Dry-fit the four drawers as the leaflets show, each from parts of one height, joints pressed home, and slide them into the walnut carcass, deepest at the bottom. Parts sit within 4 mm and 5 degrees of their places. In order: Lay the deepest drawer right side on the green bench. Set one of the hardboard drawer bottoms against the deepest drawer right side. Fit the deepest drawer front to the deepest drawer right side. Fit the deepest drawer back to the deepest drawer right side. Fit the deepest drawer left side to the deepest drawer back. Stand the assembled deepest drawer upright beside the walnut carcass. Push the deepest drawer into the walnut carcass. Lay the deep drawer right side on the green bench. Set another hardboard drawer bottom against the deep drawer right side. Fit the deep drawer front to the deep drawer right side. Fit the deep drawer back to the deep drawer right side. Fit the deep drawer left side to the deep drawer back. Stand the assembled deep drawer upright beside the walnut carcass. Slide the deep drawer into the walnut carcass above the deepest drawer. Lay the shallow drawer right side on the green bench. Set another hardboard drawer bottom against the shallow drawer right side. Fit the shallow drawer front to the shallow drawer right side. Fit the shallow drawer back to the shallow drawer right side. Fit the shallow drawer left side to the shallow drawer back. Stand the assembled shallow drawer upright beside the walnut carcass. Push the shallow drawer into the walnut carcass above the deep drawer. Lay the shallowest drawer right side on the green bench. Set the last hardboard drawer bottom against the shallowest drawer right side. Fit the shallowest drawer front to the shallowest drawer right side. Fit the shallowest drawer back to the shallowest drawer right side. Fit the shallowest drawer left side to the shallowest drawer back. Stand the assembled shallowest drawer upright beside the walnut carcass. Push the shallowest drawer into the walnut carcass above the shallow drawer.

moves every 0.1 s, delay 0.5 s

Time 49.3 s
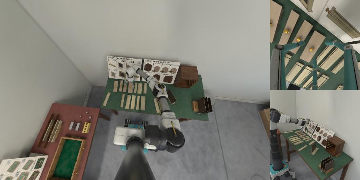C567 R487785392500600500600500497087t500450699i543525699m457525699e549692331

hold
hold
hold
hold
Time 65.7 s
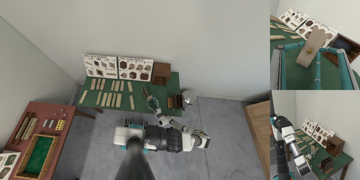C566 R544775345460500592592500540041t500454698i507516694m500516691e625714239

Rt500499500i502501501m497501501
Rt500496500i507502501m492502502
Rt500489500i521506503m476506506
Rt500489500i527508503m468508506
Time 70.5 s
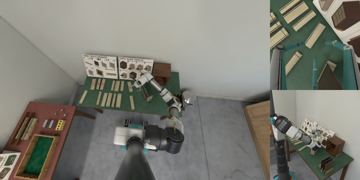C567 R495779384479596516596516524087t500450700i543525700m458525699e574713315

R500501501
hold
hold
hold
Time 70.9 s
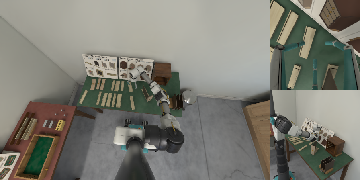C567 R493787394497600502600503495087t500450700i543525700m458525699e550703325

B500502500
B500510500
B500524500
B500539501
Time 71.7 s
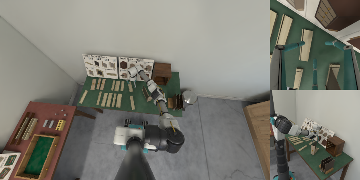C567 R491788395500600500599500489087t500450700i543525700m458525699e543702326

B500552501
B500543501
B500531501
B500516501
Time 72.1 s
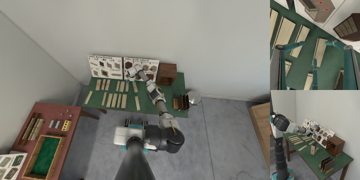C567 R489788395500600500599500490087t500450700i543525700m458525699e539702326

hold
hold
hold
hold
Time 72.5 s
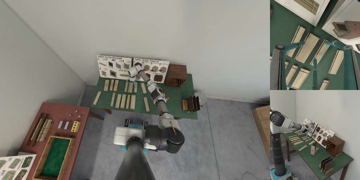C567 R495788395501600500599499490087t500450700i543525700m458525699e551703325

hold
hold
hold
hold
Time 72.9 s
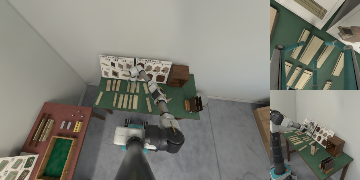C567 R496788395500600500599500490087t500450700i543525700m458525699e552703325

hold
hold
R502507499500501500500t500502500i497498500m503498500
R505515499t500509499i489494499m511493499
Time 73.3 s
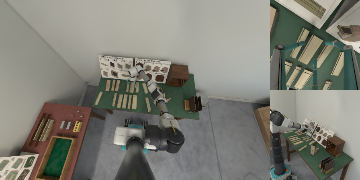C567 R493788395500600500599500490087t500450700i543525700m458525699e548703325

R505519499500501500500t500503500i496498500m503498500
R503518499t500498500i502501500m497502500
R501511499
hold
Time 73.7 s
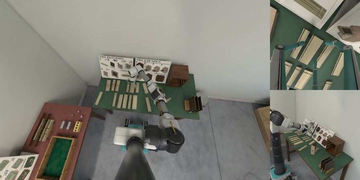C567 R493788395500600500599500490086t500450700i543525700m458525699e549703325

R499500499
Ri501501500
hold
Ri502501500
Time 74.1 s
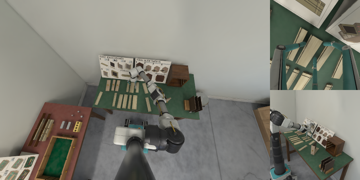C567 R495794395500600500599500488079t500453700i539523699m461523699e548704324

hold
hold
R498499499
hold
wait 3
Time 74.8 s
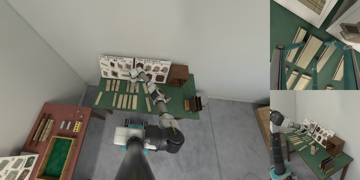C567 R495795395500600500599500489082t500452699i541524699m459524699e547704324

Rt500505500i496497500m504497500
hold
Rt500505500i496497500m504497500
Rt500505500i496498500m504498500
Rt500505500i496498500m504498500
Rt500499500i496498500m504498500
Rt500499500i496497500m499500500
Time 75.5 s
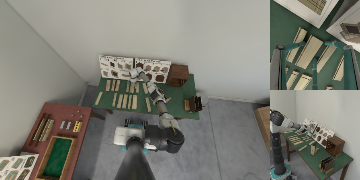C567 R495795395500600500599500488078t500455699i540523699m461522699e547704324

Ri496497500
Ri496497500
Ri496497500
Ri496497500
Ri496497500
Rt500510498i489493497m512493498
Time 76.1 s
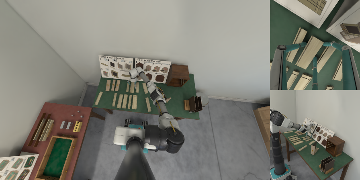C567 R495795395500600500599500489070t500457700i534521699m465521699e547704324

Rt500521496i477486494m524486495
Rt500529493i471481490m532480490
Rt500530493i480480492m520481493
R499494499t500527494i485482493m515483494
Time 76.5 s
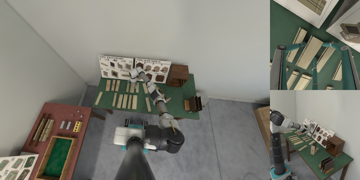C567 R495795395500600500599500488069t500457700i532519700m464521699e547704324

R499486499
R499477500
R499471499
R500474499i492482495m508483495
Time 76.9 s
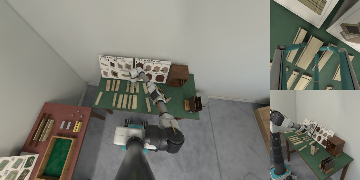C567 R494795395500600500599500489043t500459699i511517695m487517695e547704324

R500483499
Ri493481495m507483495
hold
hold
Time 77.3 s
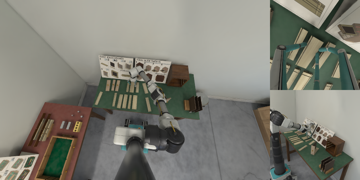C567 R494789395500600500599500489041t500459699i509517695m490517695e549703325

Ri494480495m506482495
hold
B500493500
B500480500
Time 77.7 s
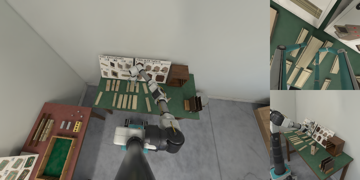C567 R495785395500600500599500489041t500459699i509517695m489517695e551702326

Ri495480495m506481495 B500464501
B500452501
B500443500
Ri495479495m505480495 B501440500
B501441501
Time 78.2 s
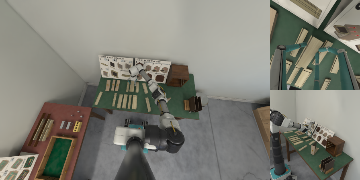C567 R497785395501600500599499489041t500459699i509517695m489517695e555702325

B500446501
Rt500528494i497479496 B500454500
B500466500
B500479500
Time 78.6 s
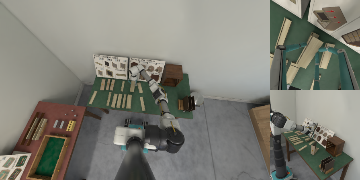C567 R498785395500600500599500488041t500458699i509517695m489517695e555702325

Rm504480495
hold
hold
hold
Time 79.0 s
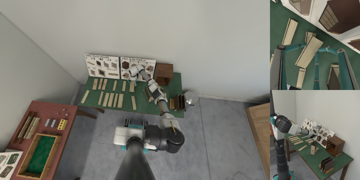C566 R492785396499600500599501488040t500458699i509516695m489516695e546702326

Ri498479496m503480496
hold
hold
hold
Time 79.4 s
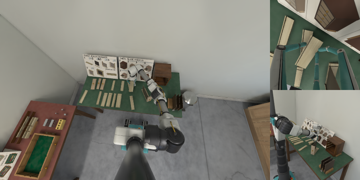C567 R492785396500600500599500489040t500458699i508516695m489516695e547701326

Ri499479496
hold
hold
Ri500479496m501480496
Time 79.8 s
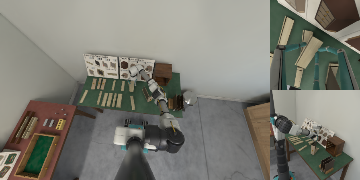C567 R495785395500600500599500488040t500457699i509516695m489515695e551702326

hold
R500496499502498501500t500531493i498477495m503479494
R502489497507493503500
R505479495513487507500t500532493i497477495m504478495
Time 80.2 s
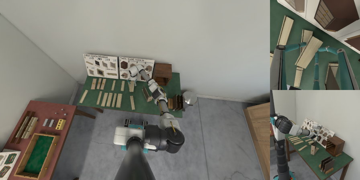C567 R494785395500600500599500489040t500457699i509515695m490515695e550702326

R509466491519482510500i487484493m511485494
R512456489523479513500
R513447488526479514500
R513442487527481515500i489480493m512482493e573509465
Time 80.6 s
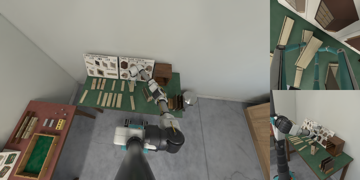C567 R495784395499600503600501491040t500456699i509515695m490515695e553703325

R513439486526483514500e566506463
R513439487526485513500
R514439488526488512500
R514440488526490512500
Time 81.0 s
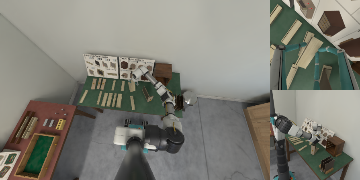C567 R497771395483595526598513515040t500459698i507517695m490517695e578708318

R515441487526492511500i491479493m511481493
R516442487527493511500
R518444486529495511500
R520448485531497512500
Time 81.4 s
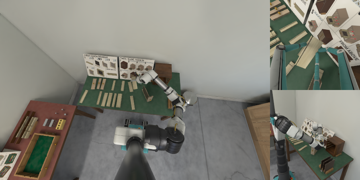C567 R500750393462579548590520538040t500458698i507517695m491516695e598709306

R522457483532501512500
R523470481531505511500i492478493
R521490482525508508500
R518505484519509506500
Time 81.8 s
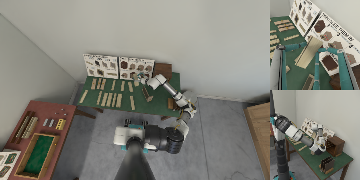C567 R505728390449555566584517551040t500458698i507517695m491516695e613708292

R514514486515510505500e477547438
R515523487514512503500e454562426
R518536486512515500500e429570412
R520544486510516497500e423560415
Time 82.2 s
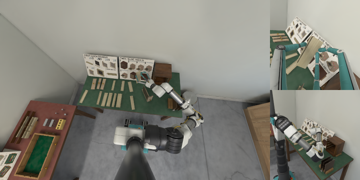C566 R513715386447523582585509552039t500458698i507516695m491516695e620713272

R516544488506513496500i492477493m510480493e438539434
R510534493504508497500e461520459
R504519497502504498500e481508480
Re493502492
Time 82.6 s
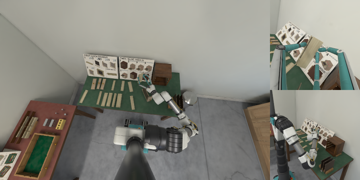C566 R519721382457506590590505543039t500458698i507516695m491516695e607732250

R499501499
R499500499500501500500
hold
hold
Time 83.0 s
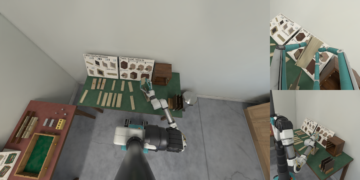C566 R525733380467502594594499533039t500458698i507516695m491516695e592742234

R506498501i493476493m509480493
R513499503500501500500e508497500
R518499504e508497498
R517500503500502500500
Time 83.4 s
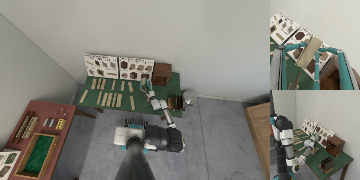C566 R525734380468502595595499532039t500458698i507516695m491516695e590742233

R512501499
R507503495
R503506494
R501508494e502497492
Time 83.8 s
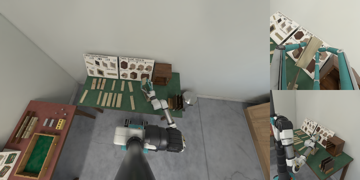C566 R528734381469502595595499531039t500458698i507516695m491516695e591742233

R500510495e501498493
R500513495e501498494
R500517496e502498495
R500520497i494476494e503498497
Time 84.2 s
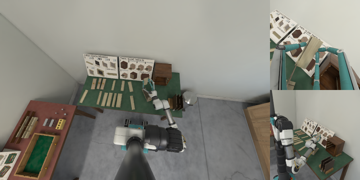C566 R532735380470502595595499530039t500458698i507516695m491516695e592741231

R499520498501500500500e505498499
R499519498e506497500
R499513498i494476493m507480494e505497501
Re504498500
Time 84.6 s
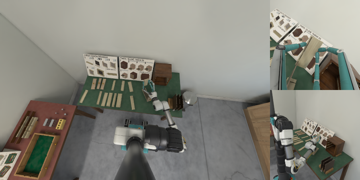C566 R533739379470502595595499530039t500458698i507516695m491516695e592741229

hold
hold
hold
hold
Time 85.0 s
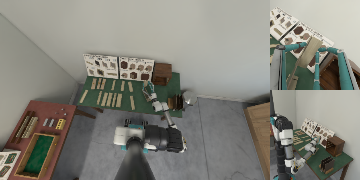C566 R533746379470501595595499530039t500458698i508516695m492516695e592741229

Rt500516498i495491497m504492497
Rt500499500i500500501m501500500
Ri501500500m499500500
Rt500498500i502500500m498500500
R499499499t500498500i503501500m497501500
Rt500498500i503501500m497501500
Rt500492500i516505502m484505502
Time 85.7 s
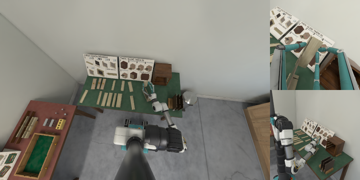C566 R533746379470501595595499530040t500457698i507516695m492516695e592741229

Rt500491501i525507504m475507504
Rt500495501i523505504m478505504
Rt500500501i514502502m487502502
Rt500503500
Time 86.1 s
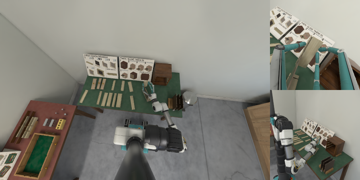C566 R533746379470501595595499530044t500454698i510517695m489517695e592741228

Rt500504500i503500500m497500500
R500496496499499498500t500504500
R502491489499498496500t500504500
R504487487497495490500t500503500e521487493
